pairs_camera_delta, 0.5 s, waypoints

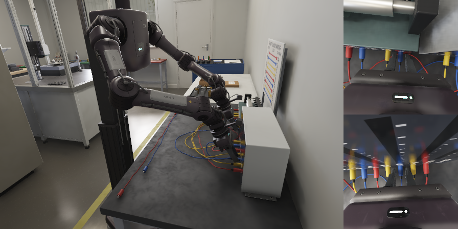R 267 178 830, 52 83 20, -28 39 -88, 24. L 347 68 1077, 50 84 22, -27 39 -88, 24. Base. Camera 551, -5 -92 -39

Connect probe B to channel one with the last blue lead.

R: position x=-41 y=-31 z=-7 rotation rx=+0.1 ry=+8.2 rz=+3.5 grip=+3 | L: position x=-36 y=-40 z=+16 rotation rx=-0.4 ry=-8.0 rz=-3.9 grip=+3 | base forward=+1 left=+0 turn_left=+0.0
